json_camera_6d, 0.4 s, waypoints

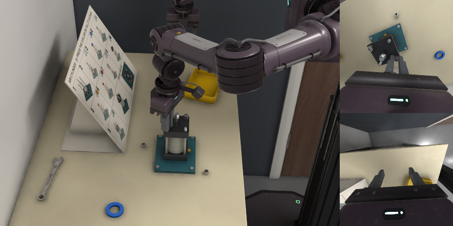R 43 -260 1923, -2 76 65, 100 4 -2, 69. L -8 33 1502, -2 76 65, -48 56 -67, 12. Base. Camera 1995, 2 -76 -65
{"right": {"position": [0.043, -0.260, 1.923], "rotation": [0.041, -0.646, 0.762, 0.999, 0.042, -0.018], "gripper": 0.069}, "left": {"position": [-0.008, 0.033, 1.502], "rotation": [0.878, 0.325, -0.351, -0.478, 0.563, -0.674], "gripper": 0.012}, "base": [0.000, 0.000, 0.000]}

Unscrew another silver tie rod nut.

{"right": {"position": [0.044, -0.260, 1.922], "rotation": [0.041, -0.646, 0.762, 0.999, 0.042, -0.018], "gripper": 0.069}, "left": {"position": [-0.007, 0.034, 1.501], "rotation": [0.978, -0.123, 0.170, 0.209, 0.642, -0.738], "gripper": 0.027}, "base": [0.000, 0.000, 0.000]}
